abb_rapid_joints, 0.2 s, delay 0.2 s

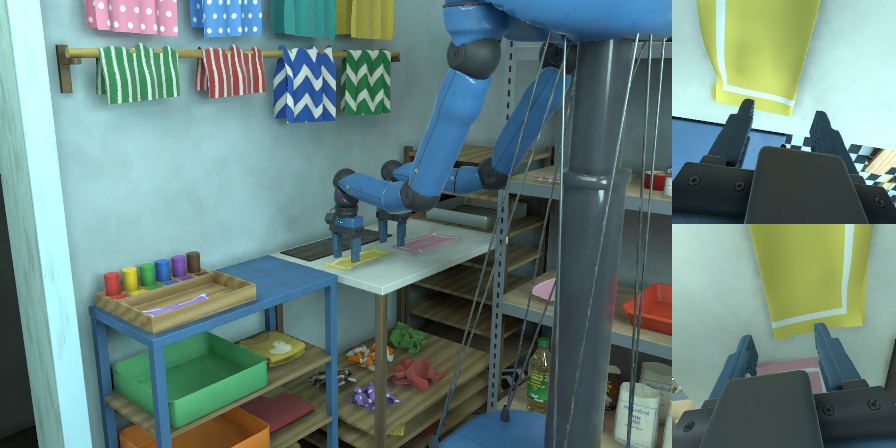R joints -13 21 73 0 -93 -77, 549 -105 774, 0 0 -100, 100 0 0, 60. L joints -13 20 74 0 -93 -77, 549 112 774, 0 0 -100, -100 0 0, 59. Torso joints 678. Base. Camera -671 1447 1323, 67 -71 -24, -73 -68 -1
T_ROB_R: MoveAbsJ [-13.3,20.5,72.9,0.0,-93.3,-76.8], vmax, fine, tool0;
T_ROB_R: g_MoveTo 60.3;
T_ROB_L: MoveAbsJ [-12.6,20.1,73.5,-0.2,-93.4,-77.4], vmax, fine, tool0;
T_ROB_L: g_MoveTo 59.5;
Set_torso [677.9];
Set_base [0.0,0.0,0.0];

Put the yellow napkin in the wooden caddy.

T_ROB_R: MoveAbsJ [-13.7,18.8,71.6,0.0,-89.4,-76.5], vmax, fine, tool0;
T_ROB_L: MoveAbsJ [-12.8,18.5,72.1,-0.1,-89.7,-77.2], vmax, fine, tool0;
Set_base [0.2,0.0,0.0];
